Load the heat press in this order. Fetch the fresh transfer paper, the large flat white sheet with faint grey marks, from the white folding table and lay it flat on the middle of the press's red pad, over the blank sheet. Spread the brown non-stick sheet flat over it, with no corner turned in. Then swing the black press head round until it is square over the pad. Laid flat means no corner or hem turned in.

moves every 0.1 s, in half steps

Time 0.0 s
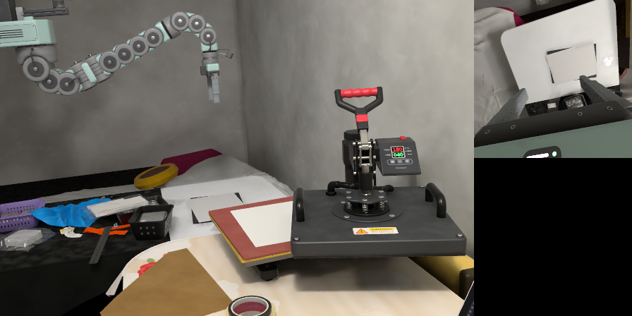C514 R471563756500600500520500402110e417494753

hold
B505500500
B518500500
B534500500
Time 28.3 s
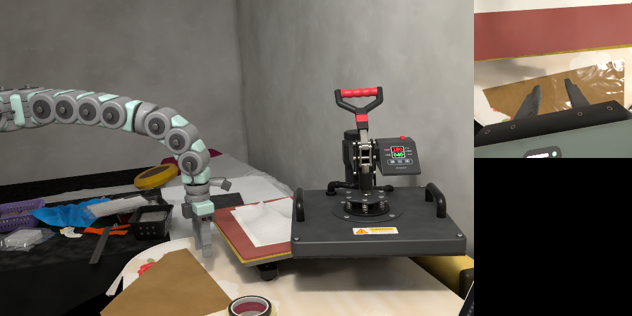C514 R465643560500600500540500409050e417542571

R491560498
R493558499
R497548500501502498500
R498538499
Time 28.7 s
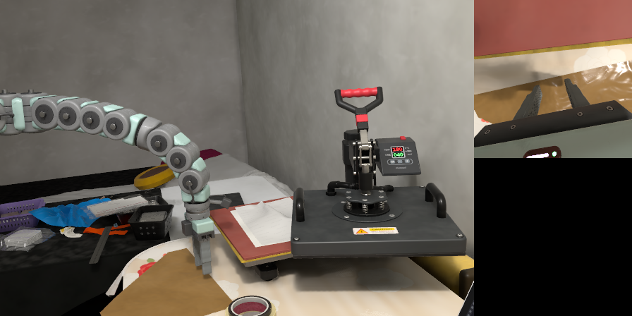C514 R464655560499600500540500408050e419550570

R498528499
R500520500
R502514501
R502510501
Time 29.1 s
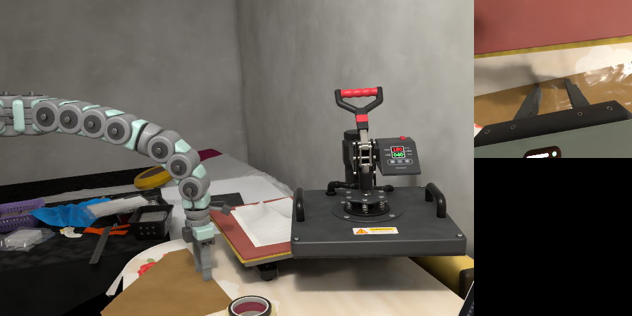C514 R464659560500600500540500408050e419553569

hold
R497508500500500500500
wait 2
R497508500500500500490
R497508500500500500490
R497508500500500500490
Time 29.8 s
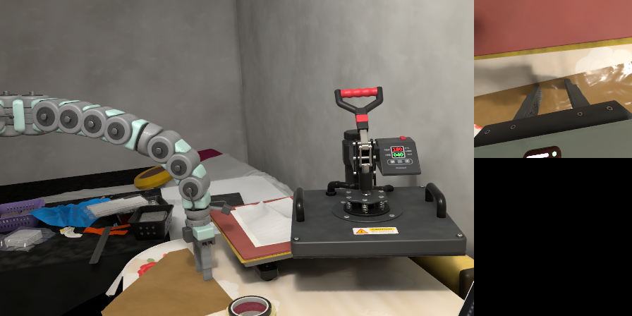C514 R464659560500600500540500408049e419553569

hold
R496508499500500500490
R496508499500500500490
R497508500500500500490
hold
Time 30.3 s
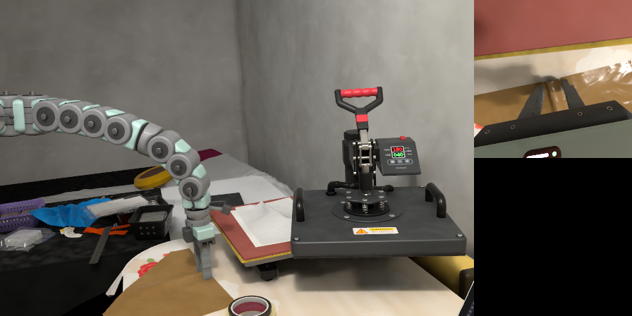C514 R464659560500600500540500408040e419553569

hold
R496508499500500500490
R496508499500500500490
R496508499500500500490
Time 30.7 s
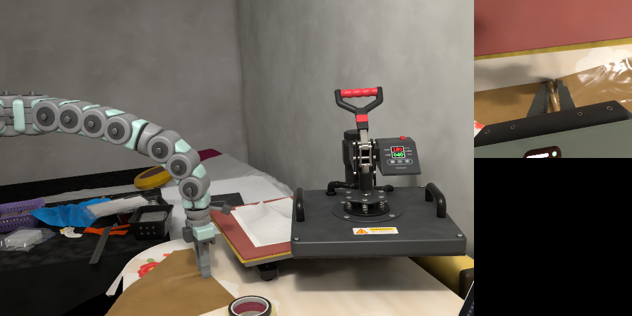C514 R464659560500600500540500408020e419553569

R497508500500500500490
R497508500500500500493
R496508499500500500494
hold
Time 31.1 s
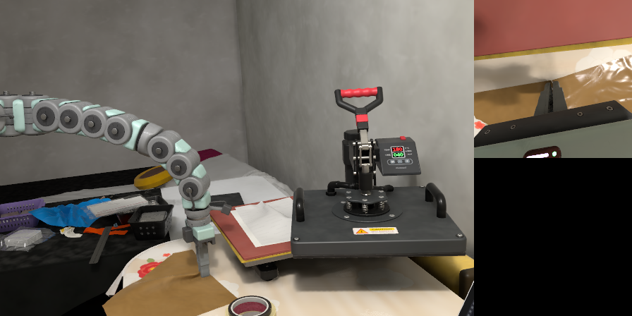C514 R464659560500600500540500408004e419553569

hold
hold
hold
hold
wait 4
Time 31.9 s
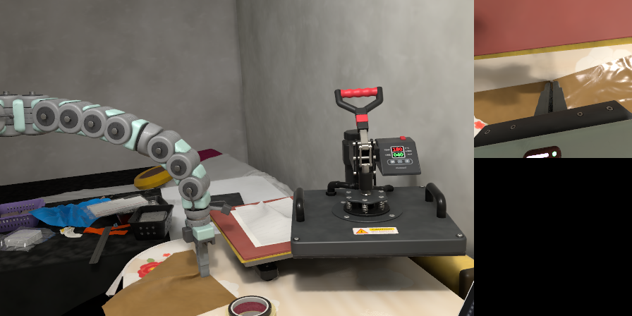C514 R464659560500600500540500408003e419553569

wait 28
R497500500
R497490500
R500472500
R503456500500500500495
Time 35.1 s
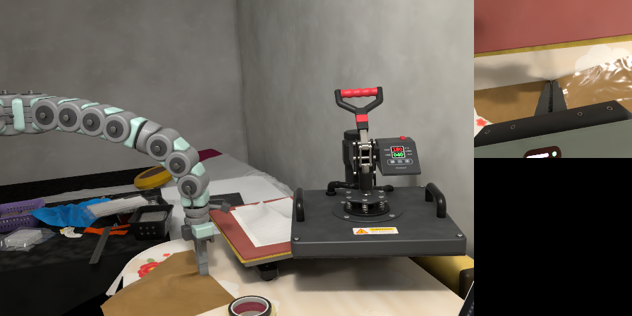C514 R464656560500600500540500408003e419551570

R506448500
R507442498
R513434498
R517432496
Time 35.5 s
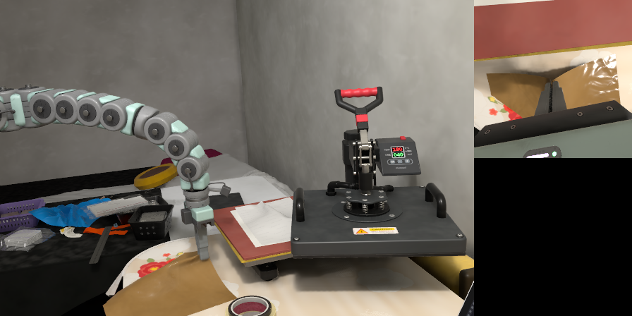C514 R465643560501600500540500408003e418542570

R518432494
R515432495
R517428493
R514424493
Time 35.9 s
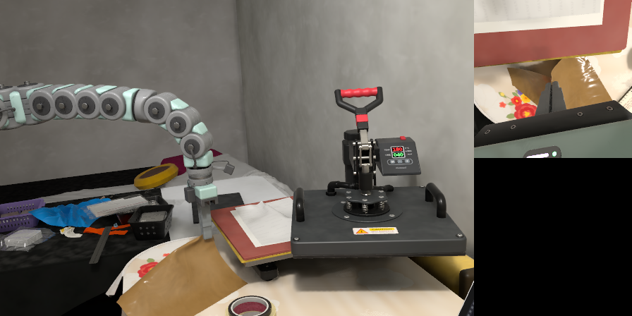C514 R469628559501600500540500408002e418535570

R509420492499502502500
R508414491500504503500
R506412490
R505412488500504503500
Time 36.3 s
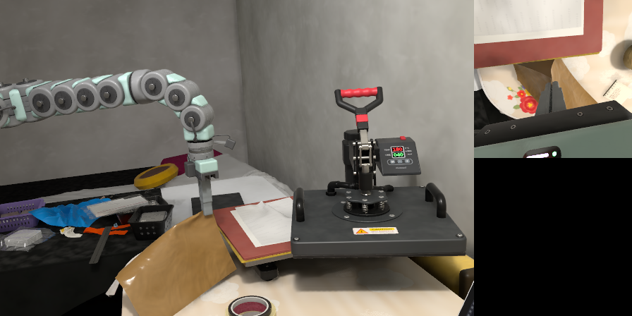C514 R471613557500600500538500408002e418527570

R504412490499504502500
R505414488499504502500
R504414490
R504414490502502501500
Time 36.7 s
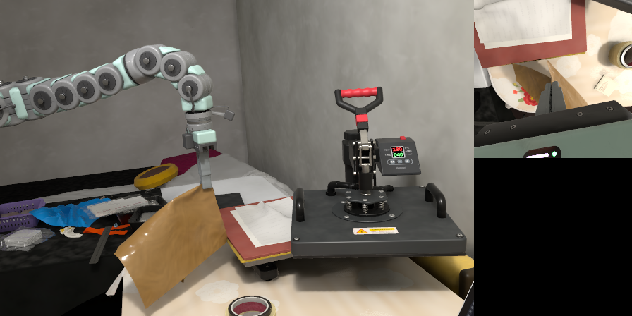C514 R472591555500600500536500407002e419518569

R504422490502504501500
R504438493
R504462495
R500484497
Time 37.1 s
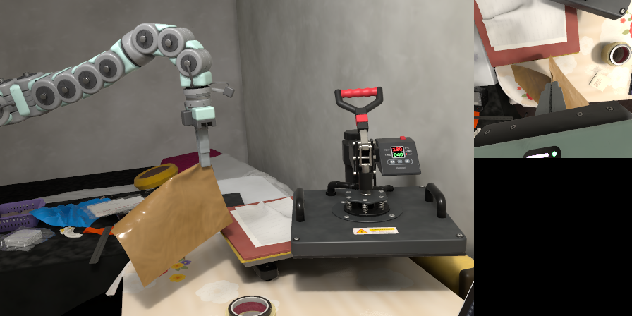C514 R473578553500600500534500406002e420510567

R498498499
hold
Re496478505
Re498478506
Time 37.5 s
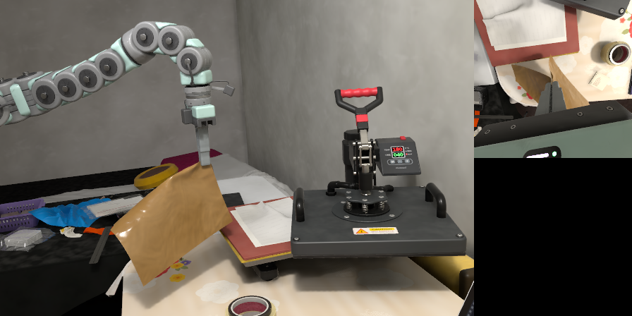C514 R473578553500600500534500406002e421510567

Re498478506
R499502502
hold
hold
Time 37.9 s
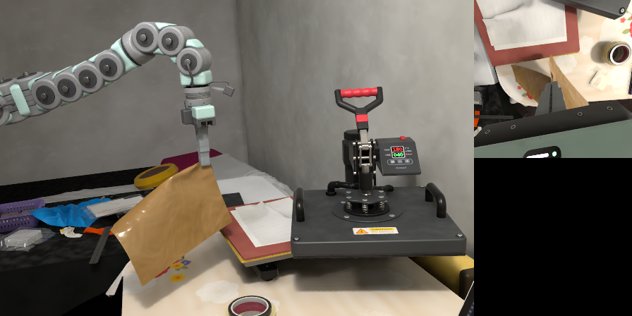C514 R472578553500600500534500406002e421510567

Re498478506
R502500501
hold
Re496476505
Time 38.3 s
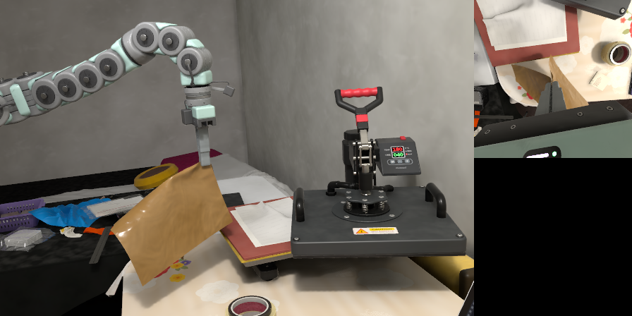C514 R473578553500600500534500406002e421510567

Re495478503
Re495478503 B506497500
Re495478503 B518489500
Re496476505 B531480500
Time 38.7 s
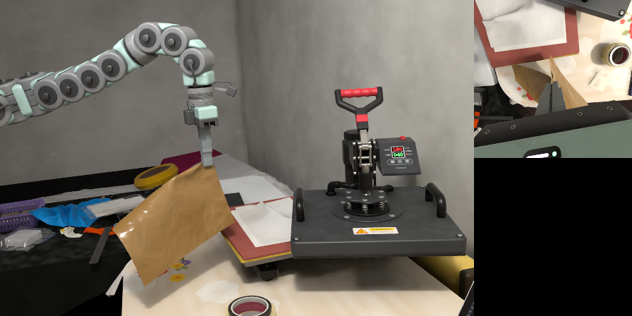C514 R476578552500600500534500406002e424510566

Re496478502 B539474500
Re496478502 B542473500
Re495476503 B538475500
Re495476503 B529481500
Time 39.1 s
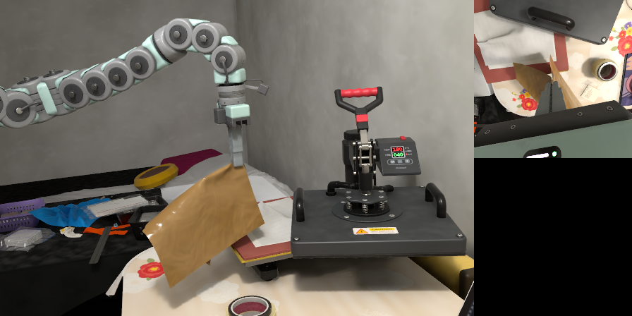C514 R496578544500600500534500406002e444510558

Re495480503 B515490500
Re495480503
hold
R500498500498500499500
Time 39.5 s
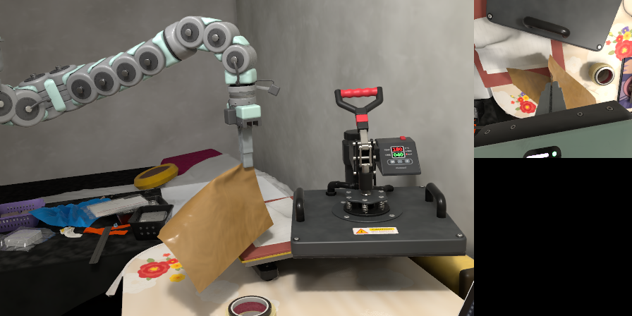C514 R500578543500600501534501406002e448507557

hold
hold
hold
R500500500
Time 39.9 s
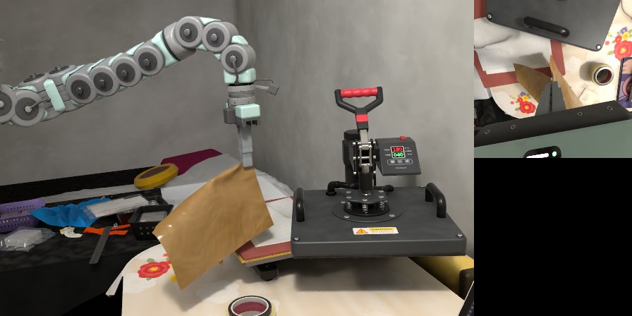C514 R499578543500600500534500406002e447508557

R500504500
R500518500
R500536500
R498552506
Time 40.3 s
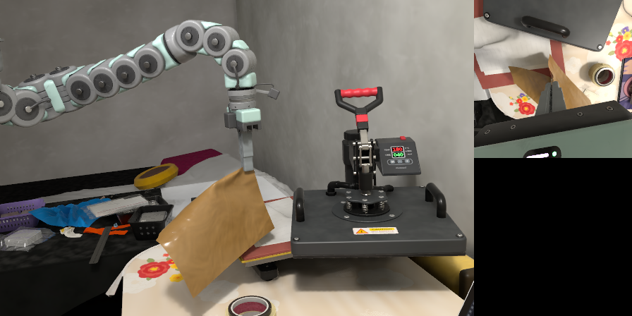C514 R500582543500600500534500406002e447510557

R497560516
R492556530
R489550540
R484548552
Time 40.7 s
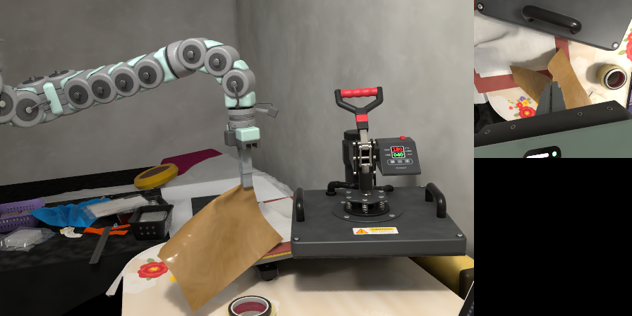C514 R498594548500600500534500406002e445517562

R484548555
R485548553
R487550552
R485554551
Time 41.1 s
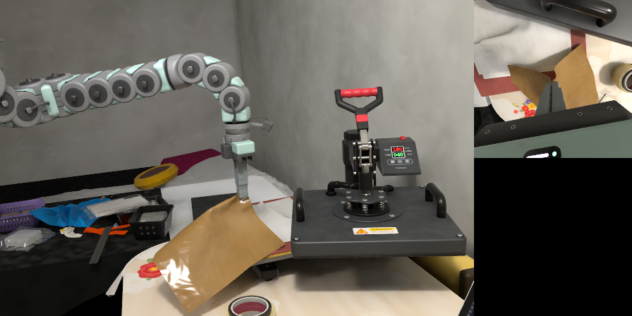C514 R495604559500600500534500406002e441523570

R486558549e487536531
R488558545
R490556542500502500500
R501552541501508498500
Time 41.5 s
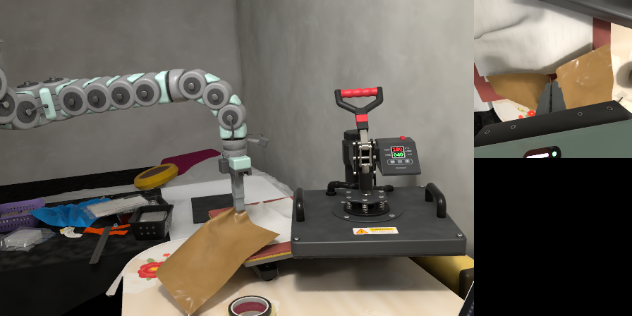C514 R492617569499600500534500406002e439529576

R510546540501514498500
R515538537501522498500
R522526535501528498500
R526512531501532498500
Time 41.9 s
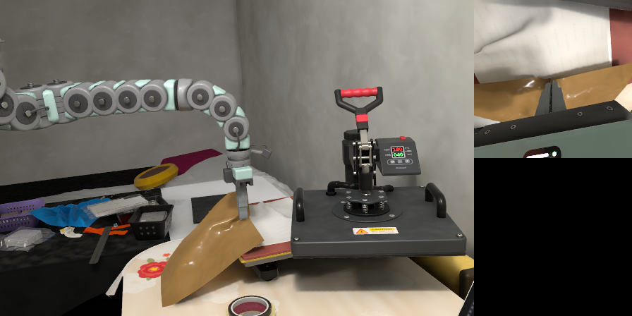C514 R495625577499600500519500402002e443534579

R523504528501532498500
R517498523501528498500
R510498516500520500500
R503498505500510500500
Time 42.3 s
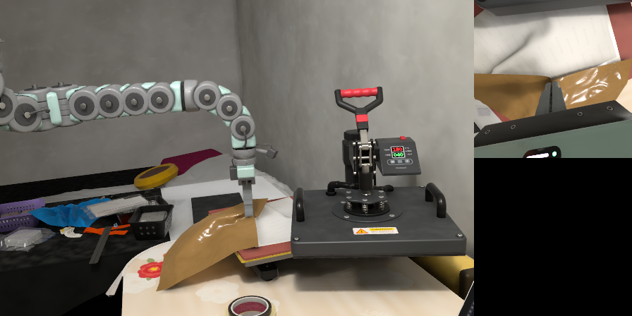C514 R498625582500600500499500400002e446536580

hold
hold
hold
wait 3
R501500498
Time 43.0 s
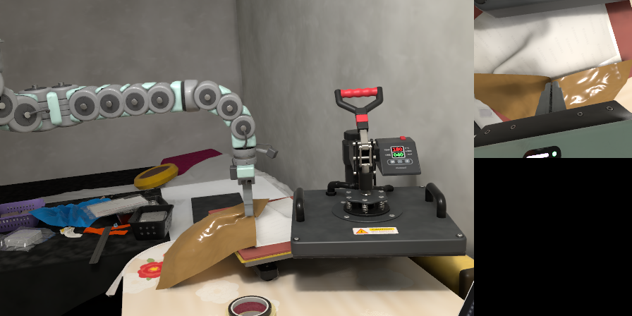C514 R498625582500600500498500400002e446536580

hold
hold
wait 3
B506502500
B519507500
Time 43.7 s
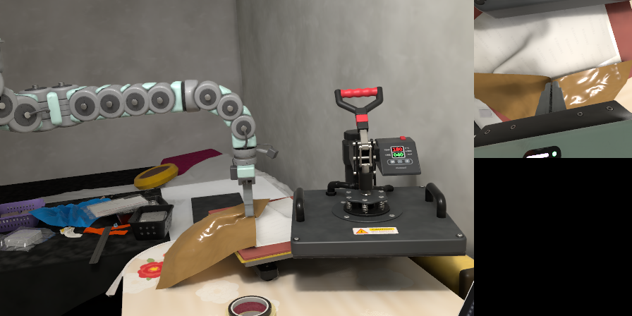C514 R499625582500600500498500400002e446536580

B533512500
B541515500
R502498501 B541515500
B533512500
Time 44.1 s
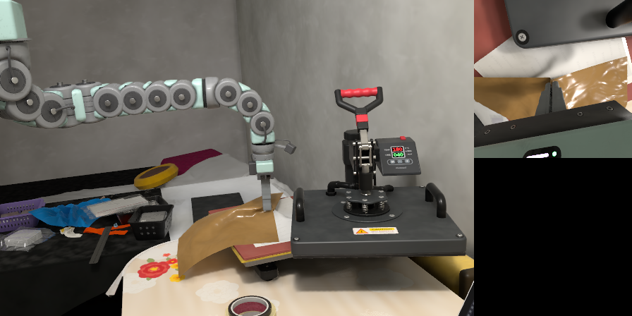C514 R514625592500600500498500400002e461536589

B517506500
hold
hold
hold
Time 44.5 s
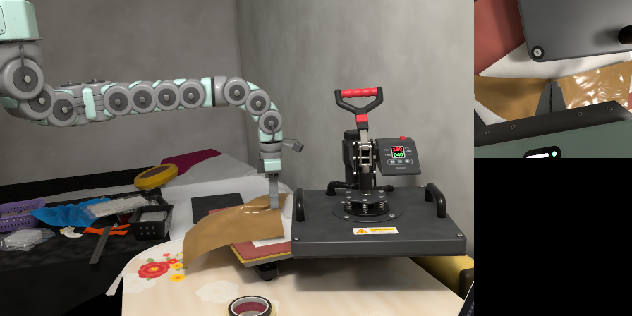C514 R517625594500600500498500400002e465536592

hold
hold
hold
hold
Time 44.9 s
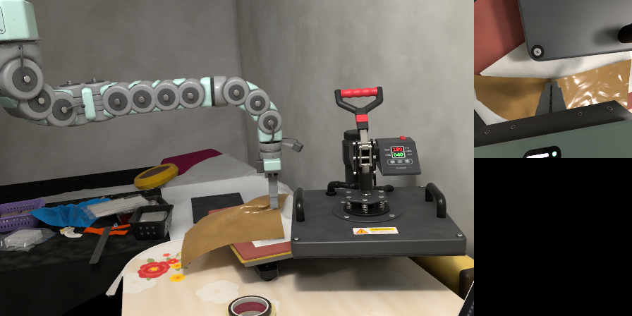C514 R517625594500600500498500400002e465536592

hold
hold
hold
hold
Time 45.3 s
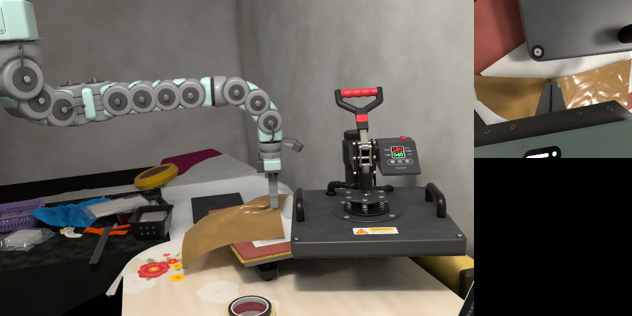C514 R517625594500600500498500400002e465536592

hold
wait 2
R494496498500492500500
R487492494500482500500
R479488490500474500500
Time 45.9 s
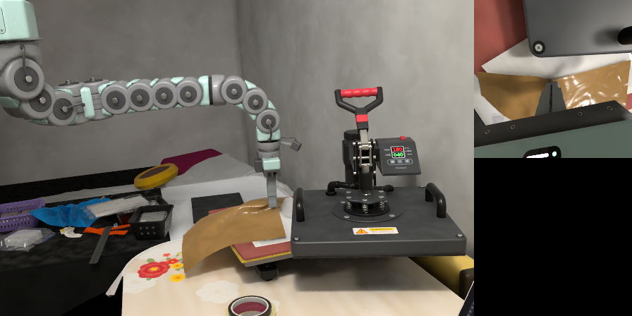C514 R516624593500600500507500400002e463535592

R475484486500468500500
R472482486500464500500
R472480486498462499500
R472480486497462500500
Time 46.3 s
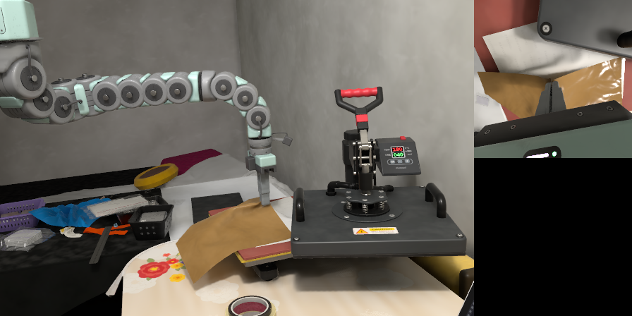C514 R510620590501600501533500406002e457531592

R473484485499464502500
R479488487499474502500e488470495
R484494488499482502500e502450486
R493492499500486500500e509446481
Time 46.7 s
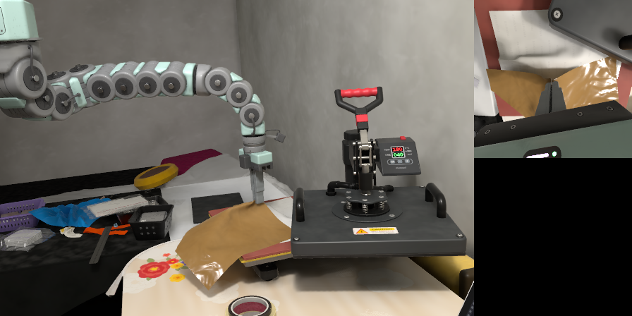C514 R506618588500600500549500413002e454525591

R496494499e510468485
hold
R500500500500500500500
R501500498
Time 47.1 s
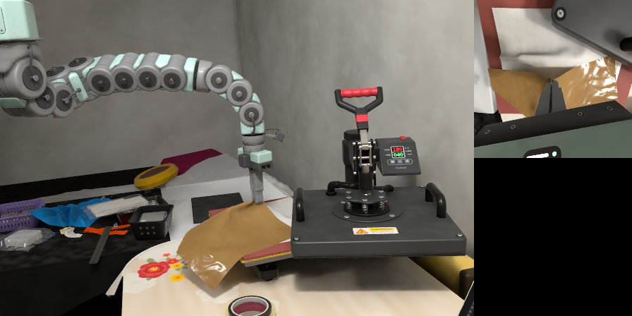C514 R505617588500600500551500414002e455521590

hold
hold
hold
B497499500
